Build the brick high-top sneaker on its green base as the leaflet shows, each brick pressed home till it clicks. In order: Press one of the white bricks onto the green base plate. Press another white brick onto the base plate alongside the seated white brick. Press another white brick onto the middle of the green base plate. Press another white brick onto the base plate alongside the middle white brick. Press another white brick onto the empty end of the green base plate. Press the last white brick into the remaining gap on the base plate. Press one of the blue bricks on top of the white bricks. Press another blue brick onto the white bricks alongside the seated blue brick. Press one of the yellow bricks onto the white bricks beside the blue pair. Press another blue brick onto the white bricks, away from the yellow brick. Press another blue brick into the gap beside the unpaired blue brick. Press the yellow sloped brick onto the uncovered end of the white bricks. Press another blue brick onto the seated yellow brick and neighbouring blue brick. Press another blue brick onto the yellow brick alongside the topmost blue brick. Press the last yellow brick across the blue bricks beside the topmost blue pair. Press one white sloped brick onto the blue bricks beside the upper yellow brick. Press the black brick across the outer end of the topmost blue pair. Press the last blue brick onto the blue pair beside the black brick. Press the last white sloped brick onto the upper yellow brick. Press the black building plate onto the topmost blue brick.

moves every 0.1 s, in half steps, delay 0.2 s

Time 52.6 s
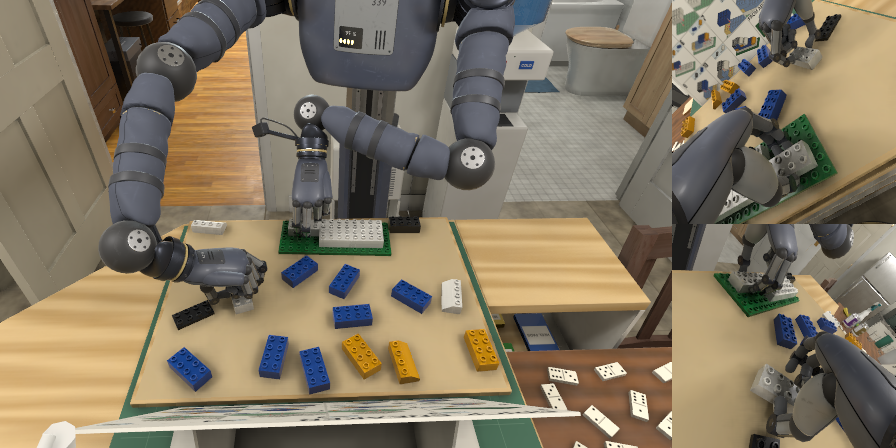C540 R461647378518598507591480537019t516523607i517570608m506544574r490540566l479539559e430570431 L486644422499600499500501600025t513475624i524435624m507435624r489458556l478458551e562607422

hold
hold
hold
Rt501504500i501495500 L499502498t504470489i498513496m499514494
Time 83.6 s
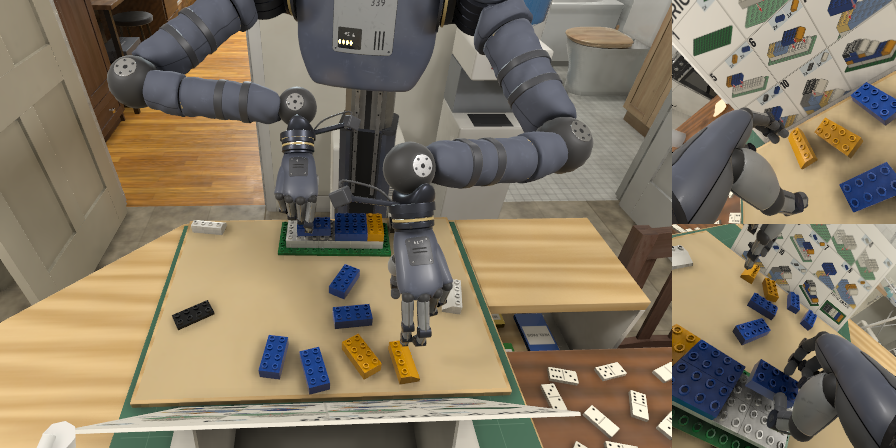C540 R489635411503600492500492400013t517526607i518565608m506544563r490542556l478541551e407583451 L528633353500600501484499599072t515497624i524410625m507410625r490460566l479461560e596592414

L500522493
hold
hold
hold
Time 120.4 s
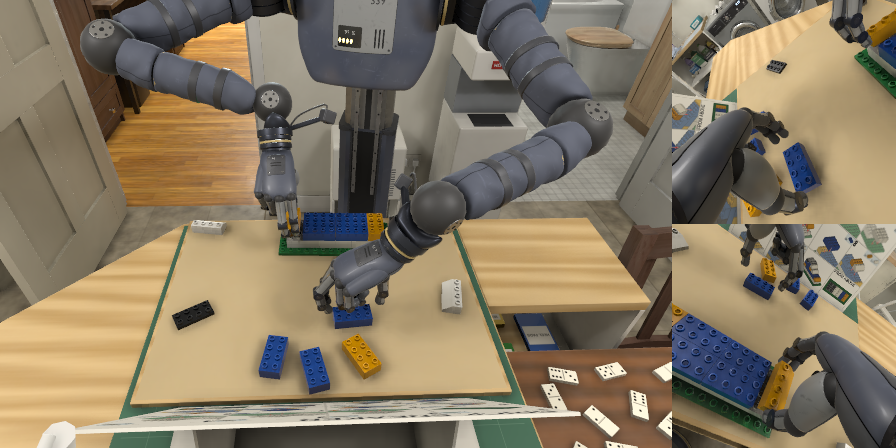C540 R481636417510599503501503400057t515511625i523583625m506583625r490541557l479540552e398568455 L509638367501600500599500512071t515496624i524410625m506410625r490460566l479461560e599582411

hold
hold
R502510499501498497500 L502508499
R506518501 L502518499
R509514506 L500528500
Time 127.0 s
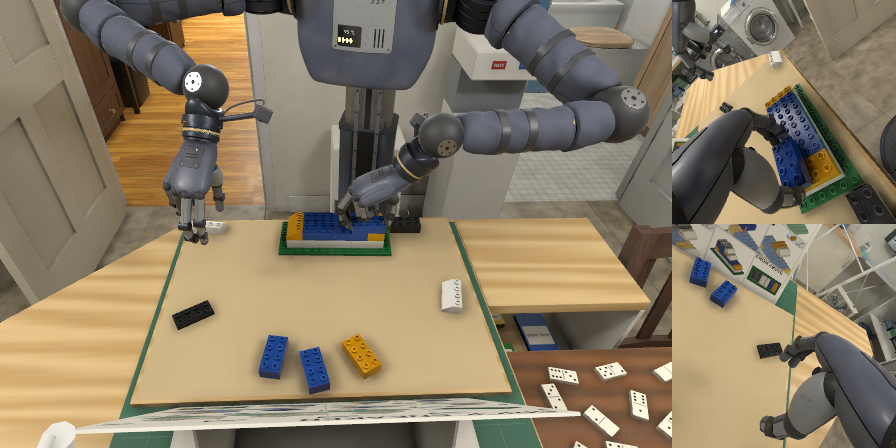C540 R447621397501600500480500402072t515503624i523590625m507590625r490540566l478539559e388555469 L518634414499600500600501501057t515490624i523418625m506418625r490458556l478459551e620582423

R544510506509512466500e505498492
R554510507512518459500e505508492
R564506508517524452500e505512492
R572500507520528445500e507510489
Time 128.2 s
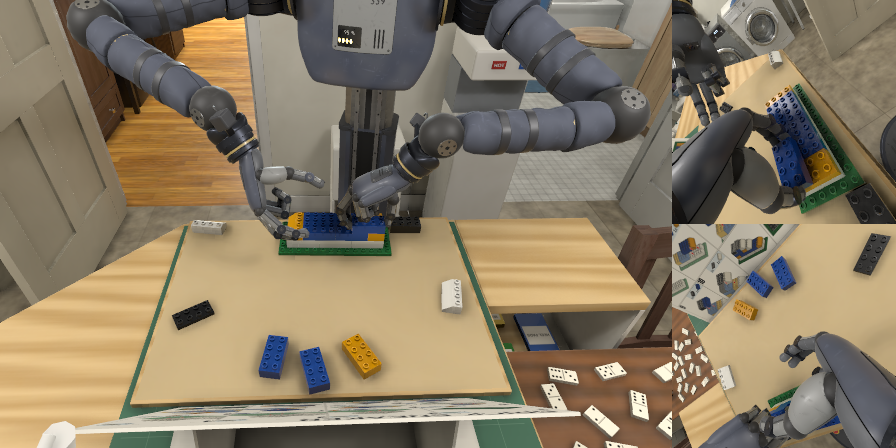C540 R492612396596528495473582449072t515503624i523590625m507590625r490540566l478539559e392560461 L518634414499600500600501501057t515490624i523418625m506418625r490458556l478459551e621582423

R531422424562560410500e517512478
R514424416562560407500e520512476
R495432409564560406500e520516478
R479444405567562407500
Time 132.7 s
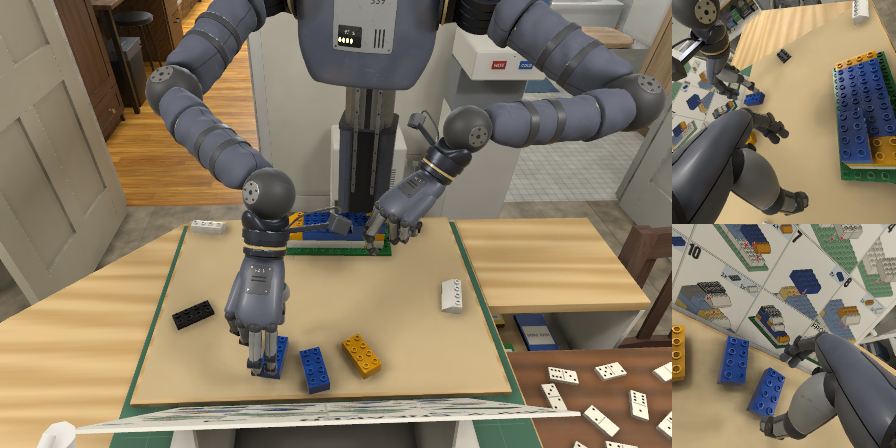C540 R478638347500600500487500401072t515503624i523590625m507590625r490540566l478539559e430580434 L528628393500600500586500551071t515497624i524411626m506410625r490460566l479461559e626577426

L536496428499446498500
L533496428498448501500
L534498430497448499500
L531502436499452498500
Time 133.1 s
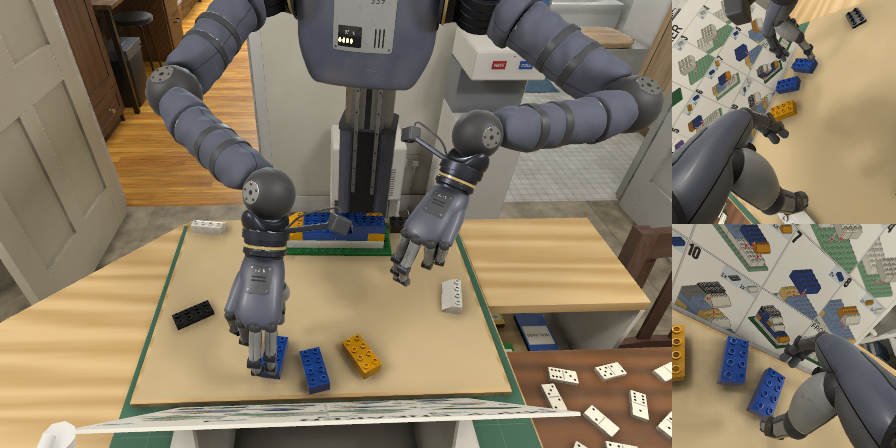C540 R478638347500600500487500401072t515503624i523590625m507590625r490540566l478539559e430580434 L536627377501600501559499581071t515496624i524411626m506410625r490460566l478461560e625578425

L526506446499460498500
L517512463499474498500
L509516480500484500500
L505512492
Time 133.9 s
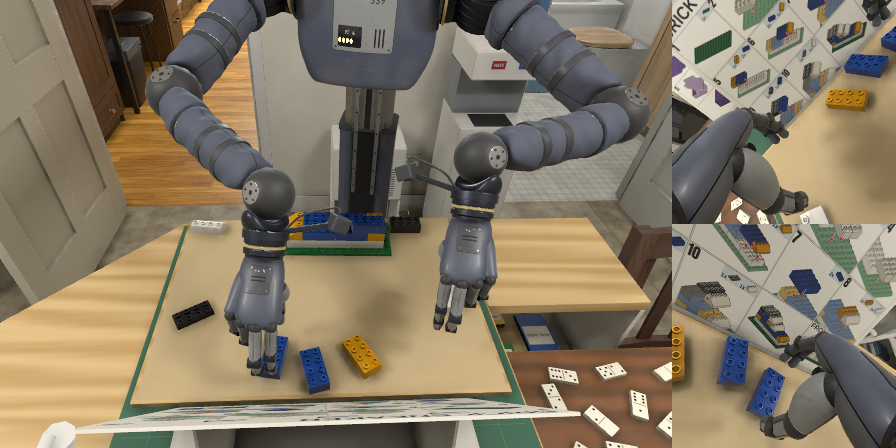C540 R478638347500600500487500401072t515503624i523590625m507590625r490540566l478539559e430580434 L544629360501600501520499598071t515496624i524411626m506410625r490460566l478461560e620582422

R498528501
R500530500
R501524502
R501516502
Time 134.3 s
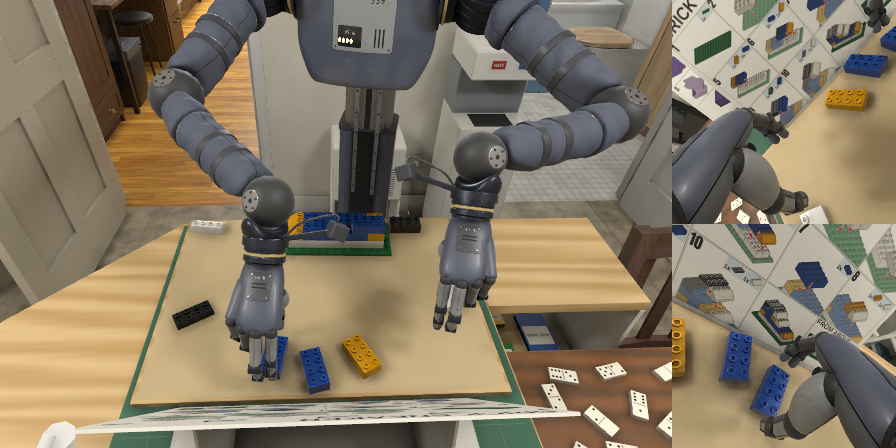C540 R478642347500600500488500401072t515503624i523590625m507590625r490540566l478539559e431582435 L544629360501600500520499598071t515496624i524411626m506410625r490460566l478461560e620582422

R500508500
hold
hold
hold
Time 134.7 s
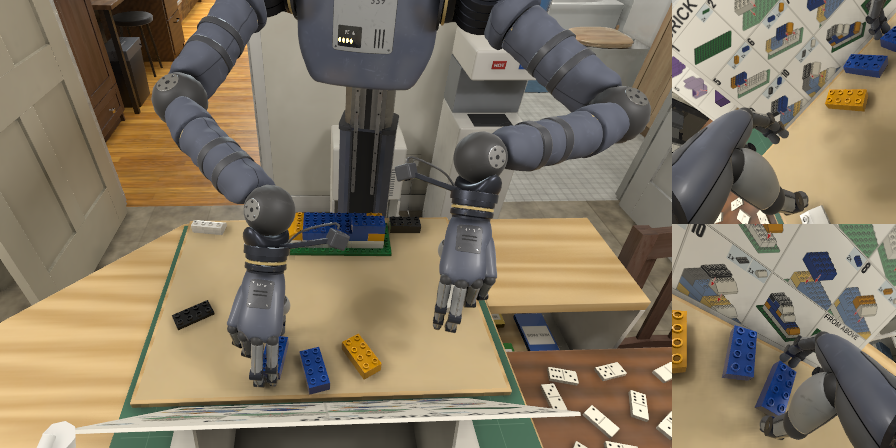C540 R478645347500600500488500401072t515503624i523590625m507590625r490540566l478539559e432584435 L544629360501600500520499598071t515496624i524411626m506410625r490460566l478461560e620582422

Rt500507500i500493500m500495500
hold
Rt500506500i500494500m500495500
Rt500501500i500499500m500495500
Rm500495500
Rt501508500i500496500m500498500
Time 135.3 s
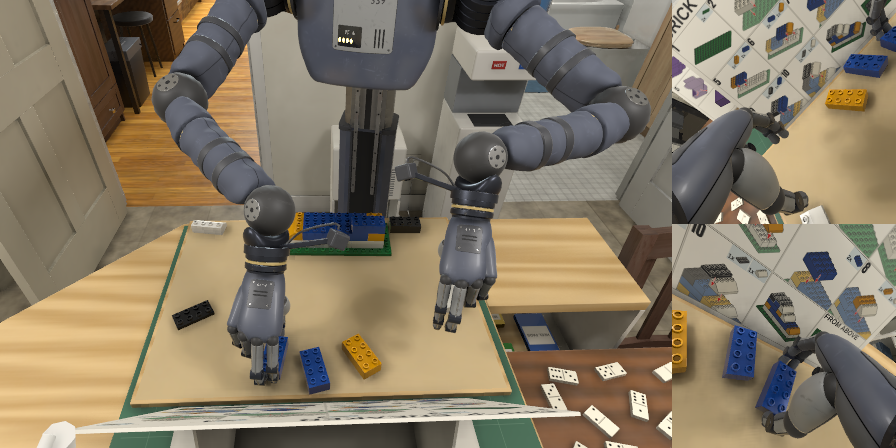C540 R478645347500600500488500401061t515508624i524585625m507585625r490540566l478539559e432584435 L544629360501600500520499598071t515496624i524411626m506410625r490460566l478461560e620582422

Rt501525498i499489500m500492499r500500498l501500498
Rt503539492i499482498m499485496r500500497
R501492502500498500500t503541490i499479498m499481496l501500497
R503480505501496502500t503541489i499477497m499479495r500500497
R510470520501488502500r500500497l500500498e478482502
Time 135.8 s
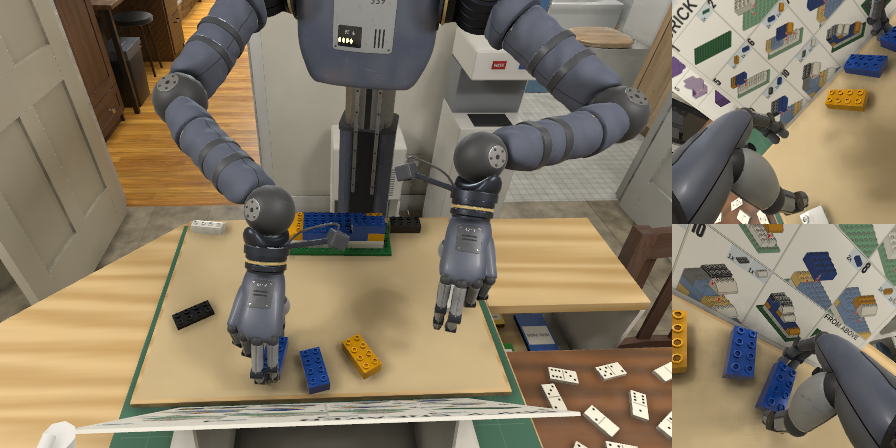C540 R478645347500600500488500401058t515511624i523584625m507584625r490540564l479539558e432584435 L544629360501600500520499598071t515496624i524411626m506410625r490460566l478461560e620582422

R519464538500478500500i498477496r500500497l500500498e463480509
R525464555501468502500r500500497l500501498
R532466570501460502500
R536470577501454502500r500501497l500501498
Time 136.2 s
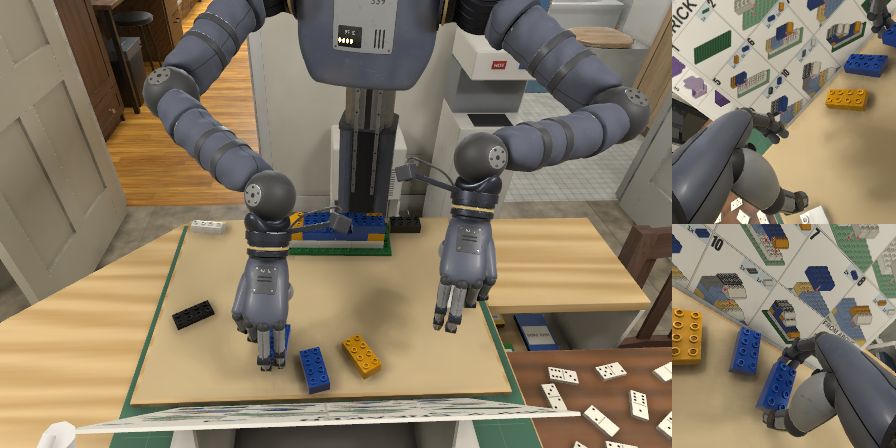C540 R480640351499600500497500400057t515511625i524583625m506584625r490540561l479540555e427581436 L544629360501600501521499598071t515496624i524411626m506410625r490460566l478461560e620582422

R538472577502452503500
R538474577500452504500e468480513
R540476579499452503500r499501499l500501498e470478512
R540476579501452502500
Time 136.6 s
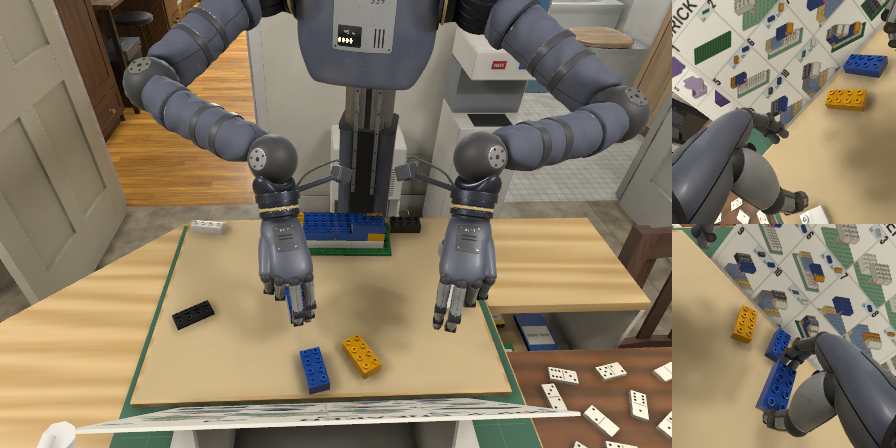C540 R488633367497600500529501404057t515511625i524583625m506583625r490541558l479541553e418579440 L544629360501600500521499598071t515496624i524411626m506410625r490460566l478461560e620582422

R540476579501452502500 L500498500
R540480579501452502500r500501499
R540482579501452502500
R538482577499452503500
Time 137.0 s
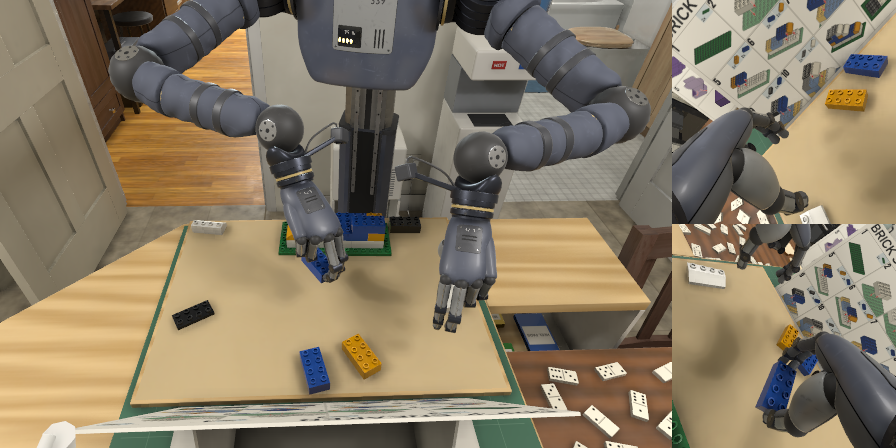C540 R496628383495600498560501420057t515511625i524583625m506583625r490542557l478542551e413575442 L544629360501600500521499598071t515496624i524411626m506410625r490460566l478461560e620582422

R540482579499452503500
R540484579499452503500e502482492
R540488579498450501500e505482490 Le501494497
R540492576498450501500
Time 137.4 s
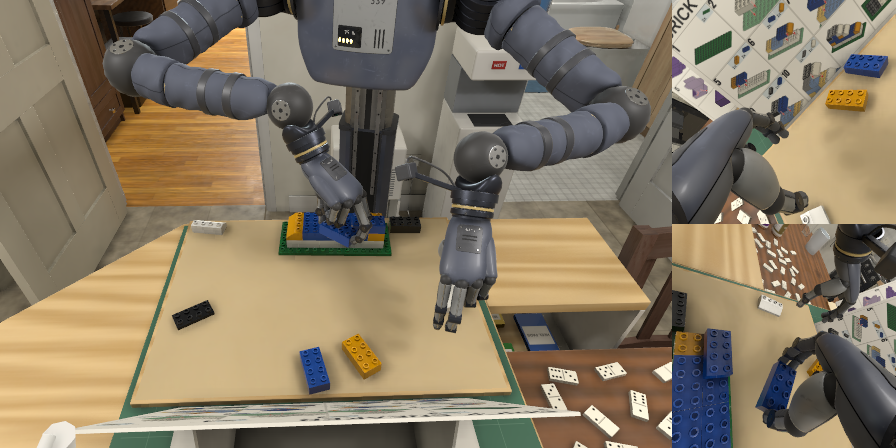C540 R504624400494600495584502446057t515511625i524583625m506583625r490542556l478542551e411572443 L544629360501600500521499598071t515496624i524411626m506410625r490460566l478461560e620582422

R540496576500450500500
R537508567500454500500
R531526554498462501500
R522538531498474501500
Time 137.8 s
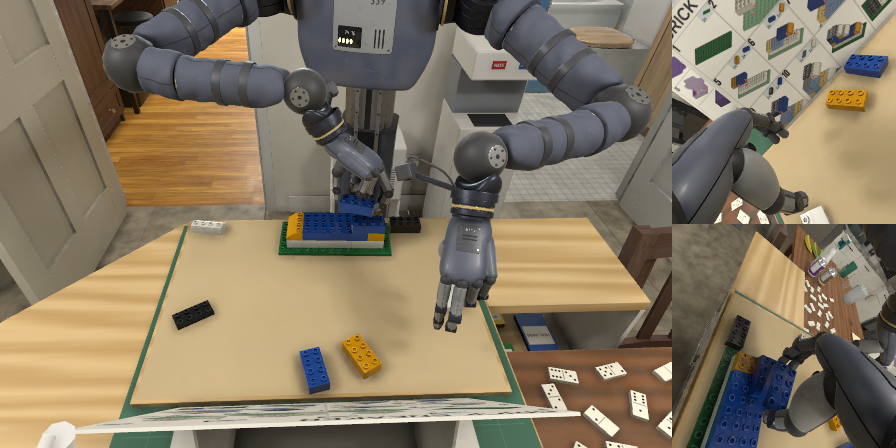C540 R513622417496600491598503480057t515511625i524583625m506583625r490542556l478542551e413570440 L544629360501600500520499598071t515496624i524411626m506410625r490460566l478461560e620581422

R511540510500486500500
R502532496
hold
hold
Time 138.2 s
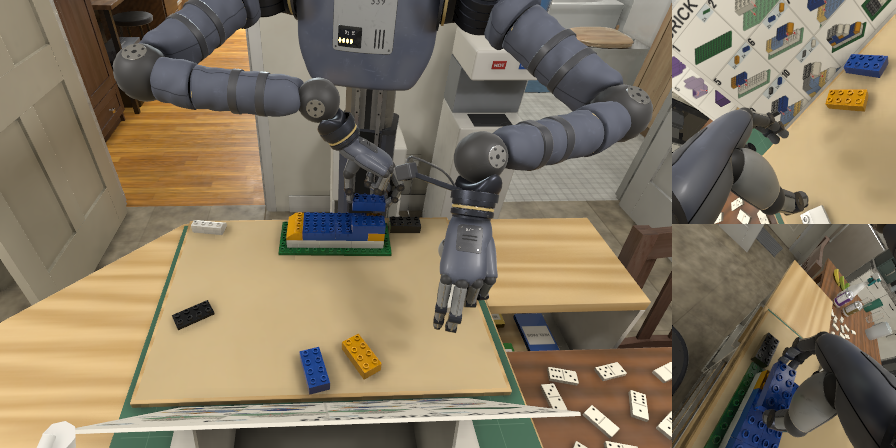C540 R518629424497599490600503501057t515511625i524583625m506583625r490542556l478542551e417574439 L544629360501600500520499598071t515496624i524411626m506410625r490460566l478461560e620581422

hold
hold
R502510499501500502500
R500518496
R495514491
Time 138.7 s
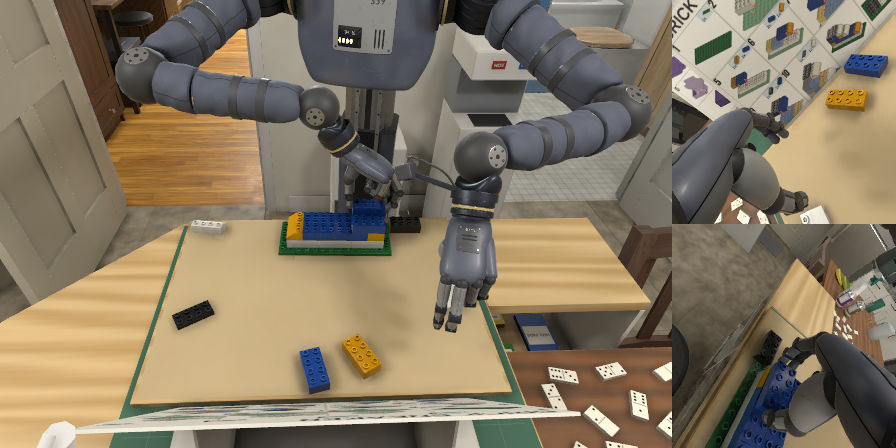C540 R518631423497599490600503501057t515511625i524583625m506583625r490542556l478542551e418575439 L544629360501600500520499598071t515496624i524411626m506410625r490460566l478461560e620581422

R490506487502500499500
R491508489511500498500
R496512493520500495500
R498520497
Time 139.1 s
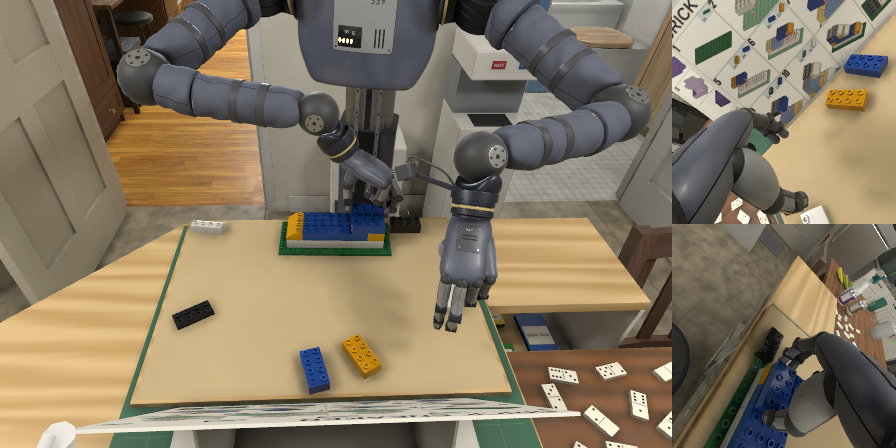C540 R518633422497600491600503501057t515511624i524583625m506583625r490542556l478542551e418575439 L544629360501600500520499598071t515496624i524411626m506410625r490460566l478461560e620581422

R500526500506502499500
R501532502
R501532502
R498532501
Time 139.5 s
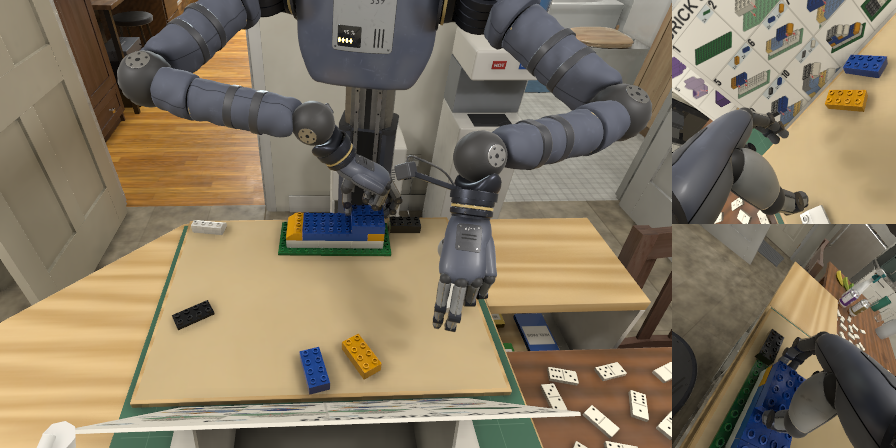C540 R518634422500600500600500501057t515510624i523582625m506582625r490542556l478542551e418577440 L543629361501600500520500598071t515496624i524411626m506410625r490460566l478461560e620581422

hold
R496518500
R496506500
R497506499e499494498
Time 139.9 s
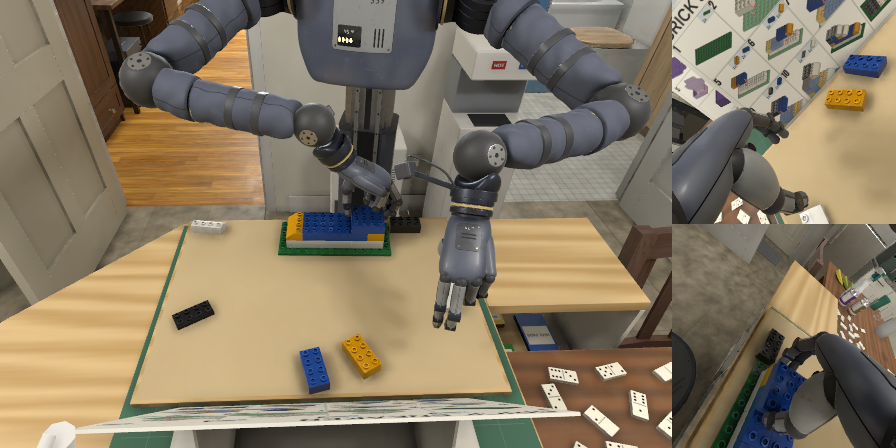C540 R518635422500600500600500500057t514509624i523581625m506581624r490542556l478542551e418577440 L544629361501600500521500598071t515496624i524411626m506410625r490460566l478461560e620581422

R498506501
hold
hold
R498504501t503533494i499485498m500486497 L492502495500494500500
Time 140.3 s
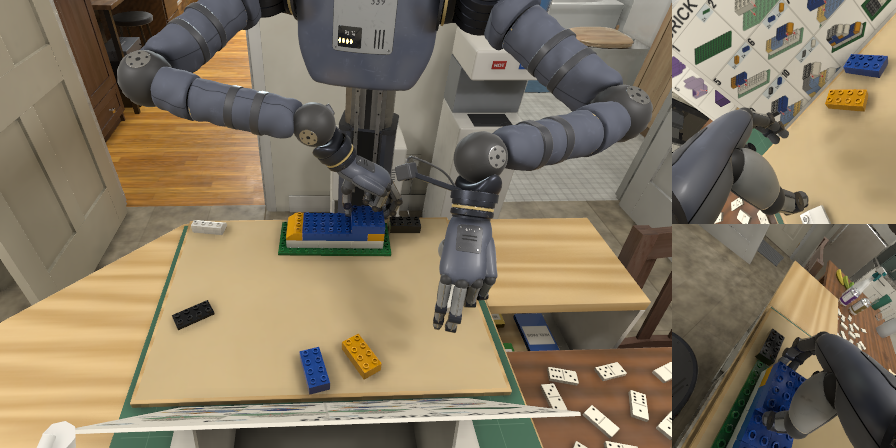C540 R518634422500600500600500500057t514509624i523581625m506582624r490542556l478542551e418576439 L544629360501600500521499598071t515496624i524411626m506410625r490460566l478461560e620581422

Rt501512500i500495500m500495500 L480504491500486500500
R498502501t500499500i500501500m500501500 L463506485500476500500
Rt500498500i500502500m500502500 L450508479499466498500
R498500501t500497500i500503500m500503500 L435510475499456498500
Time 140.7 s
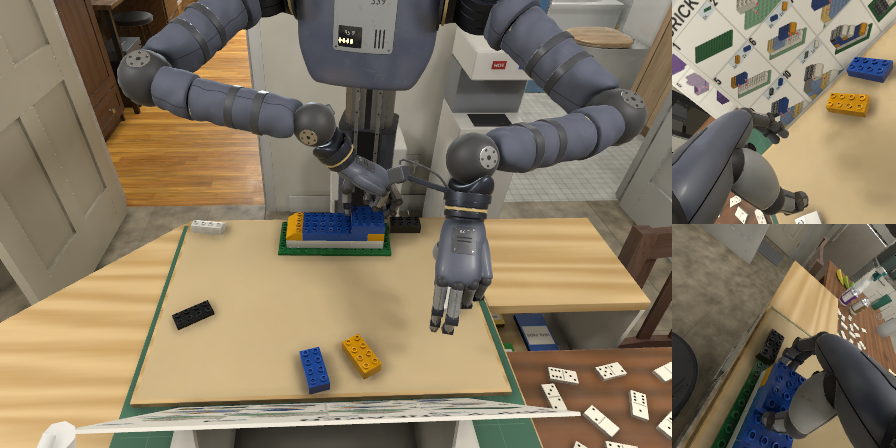C540 R518634422500600500600500500059t514508624i524582625m506582625r490542556l478542551e418576439 L541630359501600501514499599071t515496624i524411626m506410625r490460566l478461560e618582421

R497496499t500497500i500504500m500504500 L428512472498450501500
R496480500t501494499i500508500m500508500r500500503l500498504 L423514470498448501500
R489462502t501497500i500505500m500506500r500499504l500499503 L425516471499450498500
R461454501t501499500i500502500m500502500r500498507l501498506 L433516476499454498500e384502480
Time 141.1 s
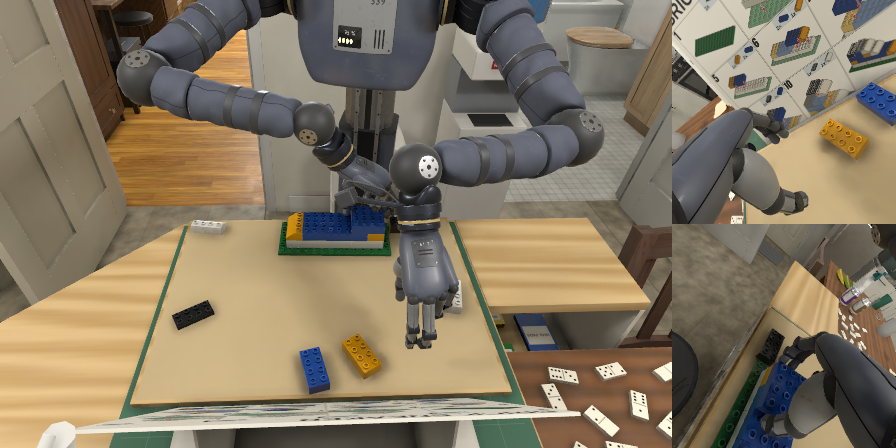C540 R517634422500600501600500500067t514505624i524586625m506586625r490542556l478542551e418576439 L527632353500600500481500598071t515496624i524411626m506410625r490460566l478461560e599588413

R423458501500502500500r500499504l500500503 L445518480497462499500
R391474502500506500500t500502500r500500503l500500503 L462522488497474499500
R373494504500506500500r500500502l500500502 L478522495500486500500
R367508505500506500500r500499503 L492514498500494500500
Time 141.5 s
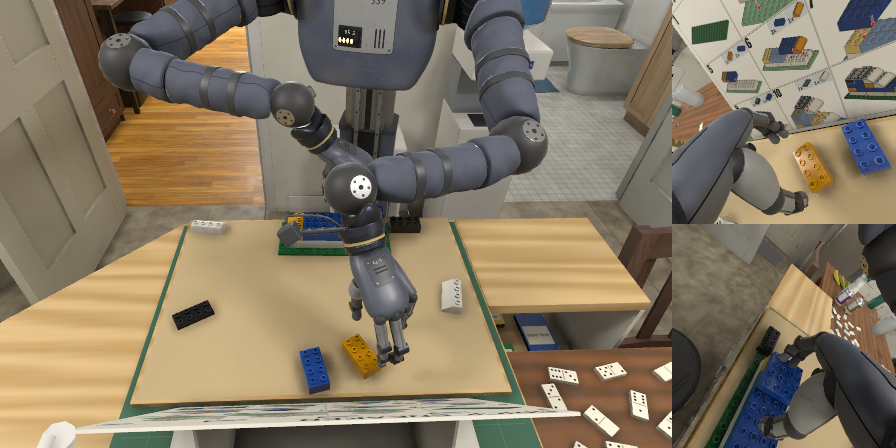C540 R506625422500600500600500499072t515503624i524590625m506590625r490541563l478540556e410570443 L514636348501600500451500587071t515496624i524411626m506410625r490460566l478461560e575589409

R367516505501506502500r500500502e425484603
R367520502501506502500r500500502l501500501e439480599
R367522502501506502500r500500501e451484596
R366526503500506500500e463484589
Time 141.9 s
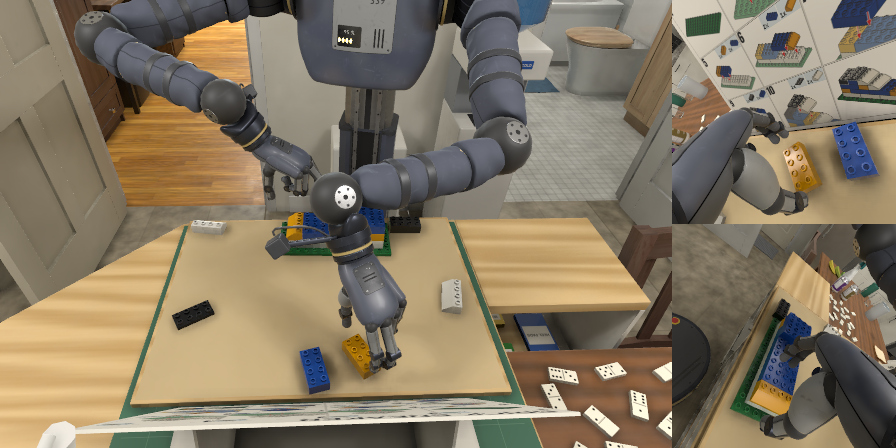C540 R477627423500600500600500494071t515504624i524590625m506590625r490540565l478540558e392567464 L512638348501600500448501585071t515496624i524411626m506410625r490460566l478461560e569590409

R368528504500504500500
R382530503501504502500l500499501
R400530501501504502500
R429530499
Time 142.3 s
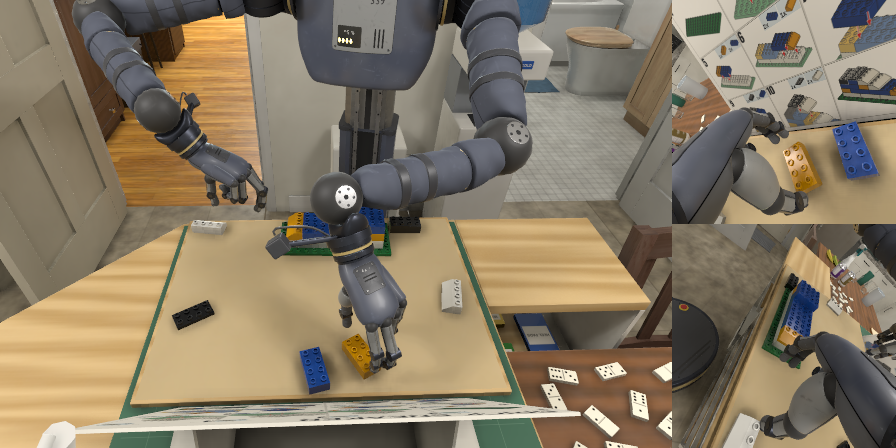C540 R449632424500600500600500490071t515504624i524590625m506590625r490540566l479540559e383564484 L512638348501600500448501585071t515496624i524411626m506410625r490460566l478461560e570590409

R459528502501502502500
R484518501
hold
hold
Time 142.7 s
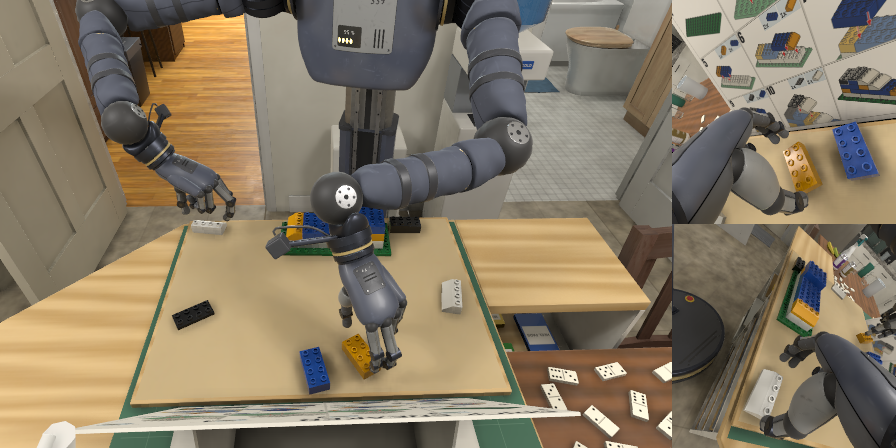C540 R436638424500600501599500488071t515504624i524590625m506590625r490540566l479539560e381564491 L512638348501600500448501585071t515496624i524411626m506410625r490460566l478461560e570590409

hold
hold
L500510500
L502518499
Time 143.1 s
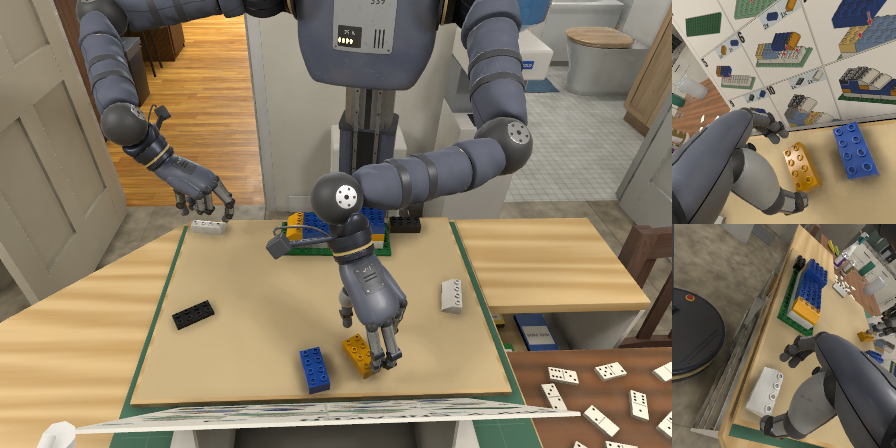C540 R436638424499600501599501488071t515504624i524590625m506590625r490540566l479539560e381564491 L512638348501600500448501585071t515496624i524411626m506410625r490460566l478461560e570590409

L502526499501500502500
L500530500
L500526500
L500516500
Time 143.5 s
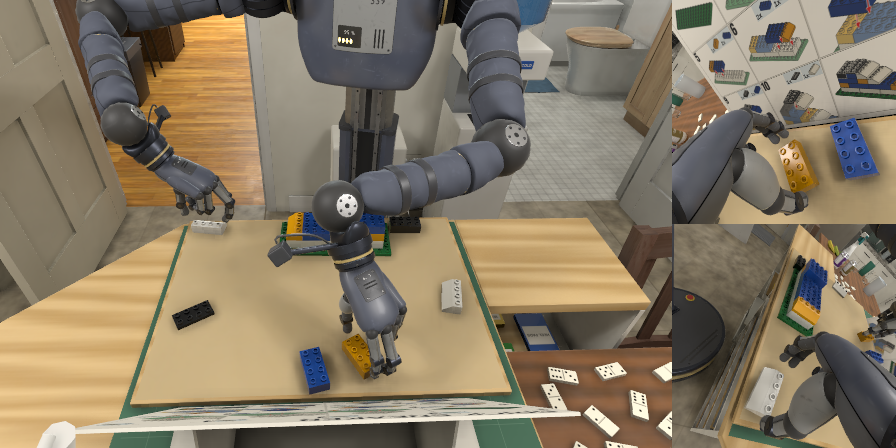C540 R436638424499600500599501488071t515504624i524590625m506590625r490540566l479539560e381564491 L512643348500600500448500585071t515496624i524411626m506410625r490460566l478461560e569591410

hold
L499502503
hold
hold
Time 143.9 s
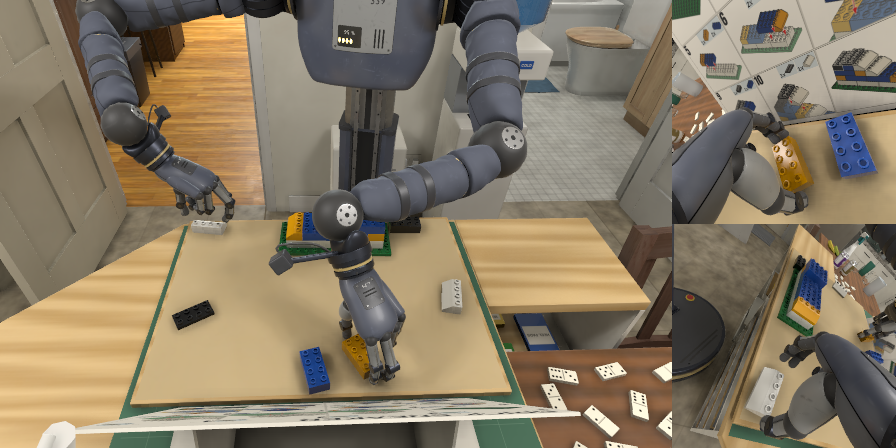C540 R436638424499600500599501488071t515504624i524590625m506590625r490540566l479539560e381564491 L512646348500600500448500585071t515496624i524411626m506410625r490460566l478461560e569593411

Lt500495500i500503500m500504500
Lt500494500i500504500m500505500
Lt500494500i500504500m500505500
Lt500495500i500504500m500505500
Lt500499500i500504500m500501500
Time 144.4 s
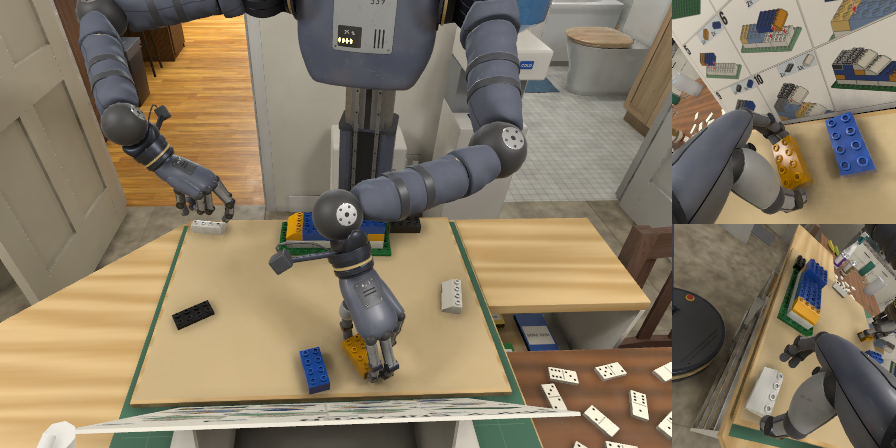C540 R436638424499600500599501488071t515504624i524590625m506590625r490540566l479539560e381564491 L512646348500600500448500585063t515492624i524414626m506414625r490460566l478461560e569593411

Lt500499500i500499500
Lt501483499i500505500m500507499r500500499l501500498
Lt502468495i499513499m500515497r500500497l501500497
L500498500t503459490i498520497m499521495
L500486504i498521497r500500497l501500497
L497470514500504500500t503460489i499522497m499522494r500500497
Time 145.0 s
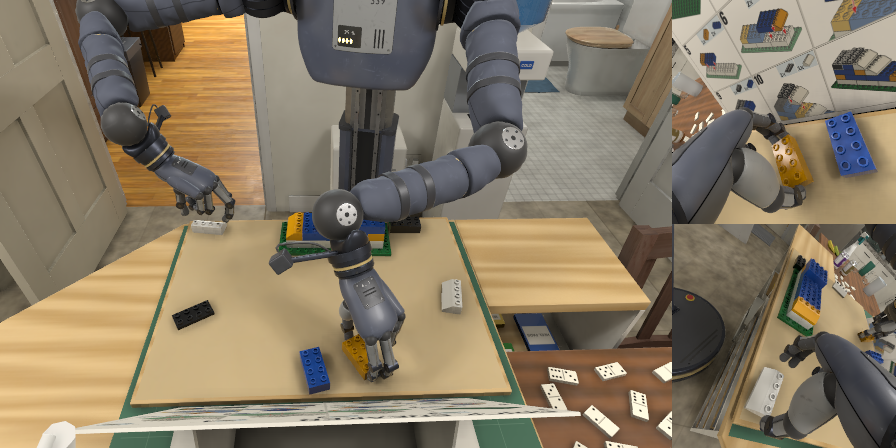C540 R436638424499600500599501488071t515504624i524590625m506590625r490540566l479539560e381564491 L512646348500600500448500585059t516488624i524415626m507415625r490460565l479461558e569593411

L494460539502510499500l500500498e523492495
L489458566501514497500t502460489r500500497l500500498e529496498
L486458591502520496500e530502503
L482462608504524495500r500499497l500499498e526508505
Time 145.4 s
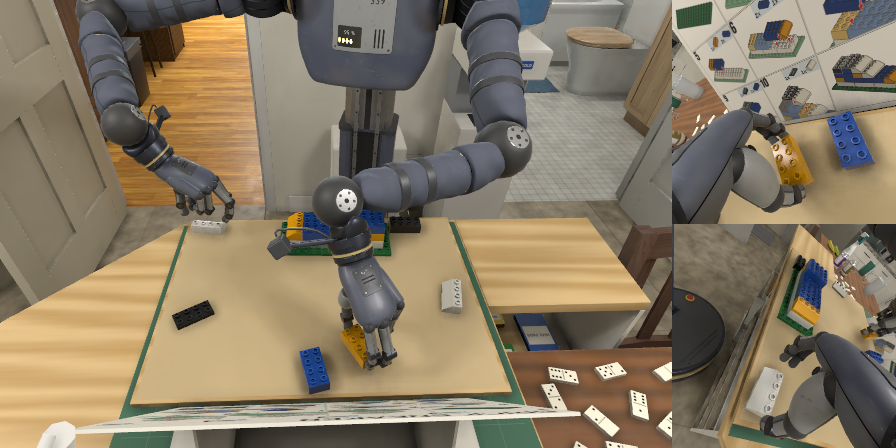C540 R436638424499600501599501488071t515504624i524590625m506590625r490540566l479539560e381564491 L511640352500600501451500587057t516488625i524416625m506416625r490460561l479461555e571592410

L479466614505526497500e518508506
L480470616504526495500
L481472618504526495500i498521497m500522495r499499498l500499498
L481474618504526495500e491490494
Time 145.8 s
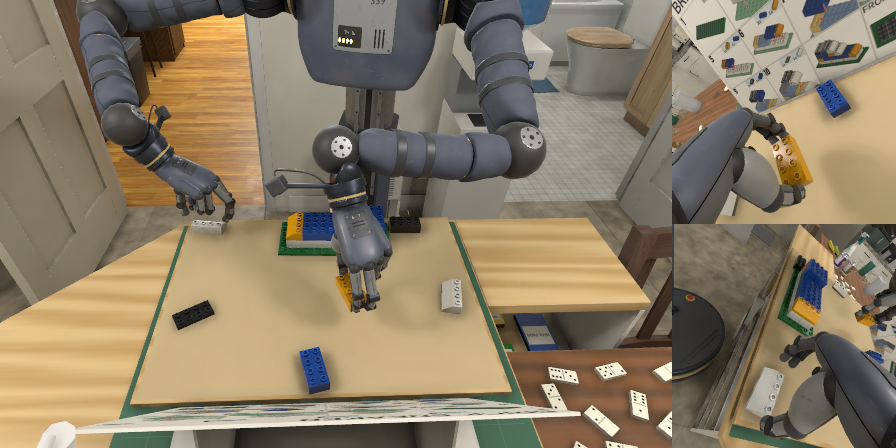C540 R436638424499600501599501488071t515504624i524590625m506590625r490540566l479539560e381564491 L508632373503600501465500594057t515488625i524416625m506416625r491459558l479460553e577593411

L479478619506528494500e487450471
L483484617506528494500r500498499l500499499e476426461
L490500605504524495500e470442471
L495514588504520495500e472466485
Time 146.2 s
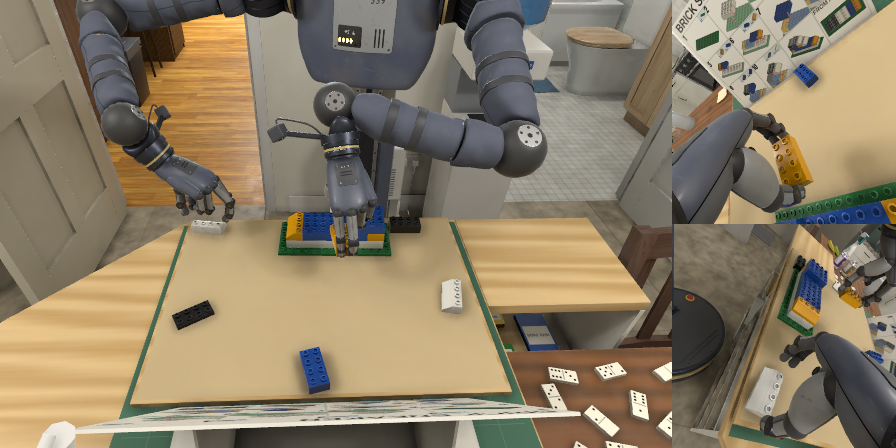C540 R436638424499600500599501488071t515504624i524590625m506590625r490540566l479539560e382564491 L504626398506600502485499599057t515488625i524416625m507416625r490459556l478459551e576590409

L503526557502512496500e485482491
L509532525502506499500e496482493
L508522505e500486496
L503508501
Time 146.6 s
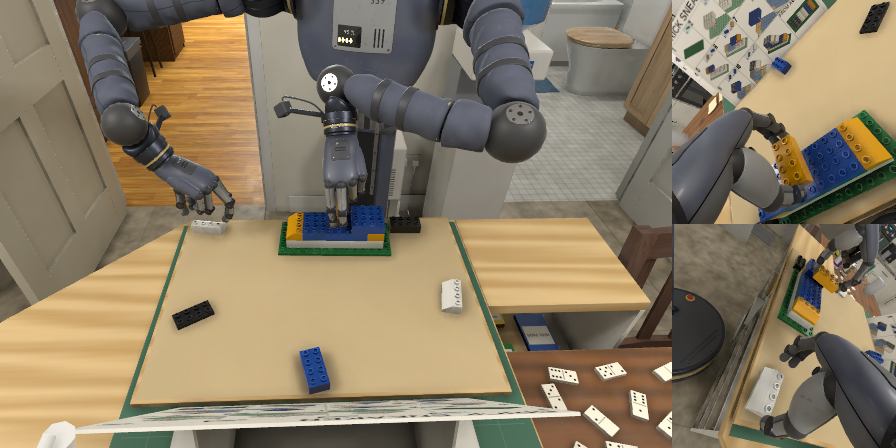C540 R436638424500600500599501488071t515504624i524590625m506590625r490540566l479539560e382564491 L503629416510599502499498600057t515488625i524416625m507416625r490457556l478458550e571581405

hold
hold
R499510503499500498500 L503508501503500501500e502494499
R501520502 L507514500504500500500e508492497
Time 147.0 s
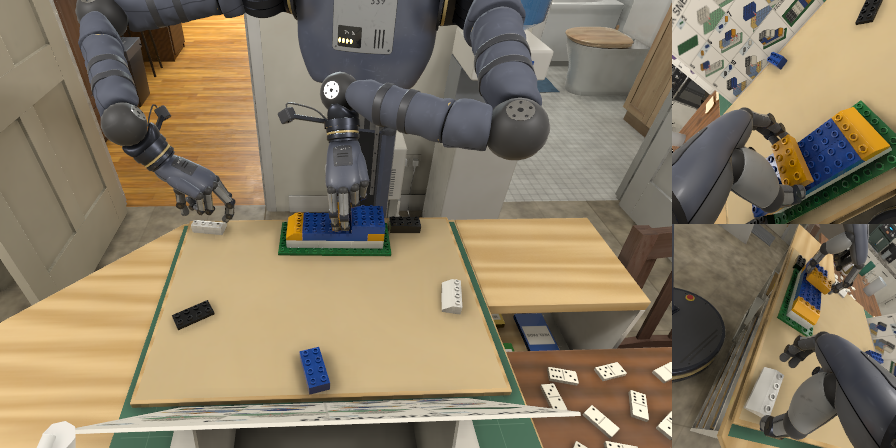C540 R436638424499600500599501488071t515504624i524590625m506590625r490540566l479539560e381564491 L504632417510599503500497600057t515488625i524416625m507416625r490457556l478458550e571580405

R501528502499500498500 L512512504e507490496
R500530500 L514506510501500502500e507488496
R500524500 L510508508496500512500e513482494
R503516501 L505512504493500519500e517480494
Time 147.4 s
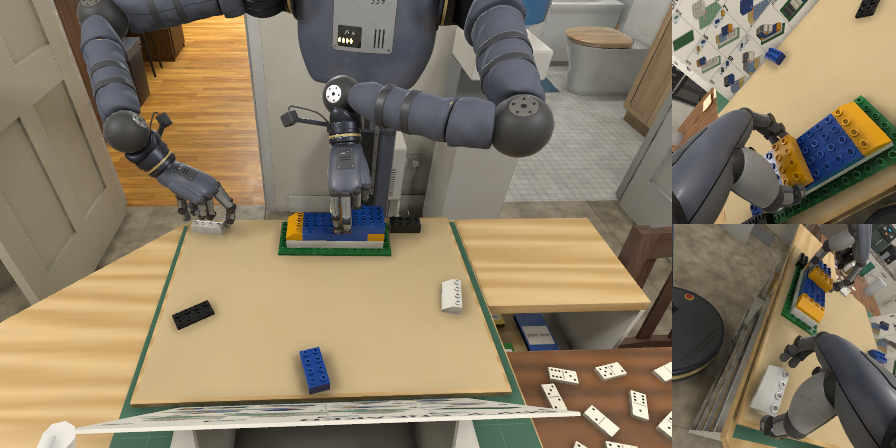C540 R436643424501600500599499488071t515504624i524590625m506590625r490540566l479539560e382565491 L506633418510599504500496600057t515488625i524416625m507416625r490457556l478458550e572578404

L502518499495500515500e511492498
R500502500 L499524498
L496530498t504459488m499521495
L496532498
